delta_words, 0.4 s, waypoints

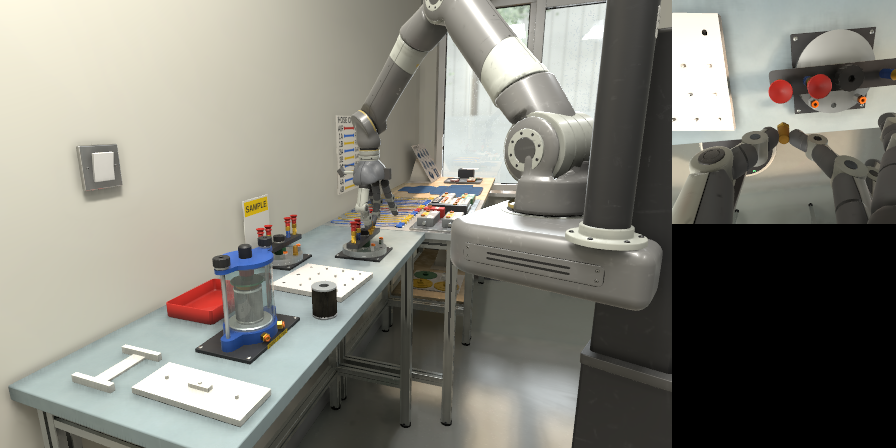R 96 267 1226, 2 100 2, 51 -2 86, 10, tips 0 -18 176, 30 111 168, 0 15 178, -30 112 168. Base. Camera 1257, -1 22 98, 100 3 0

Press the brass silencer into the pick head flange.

R right 35 down 42 away 79 ccw 1 close 10t500503499i500501500m500494498r500505496 B500500500
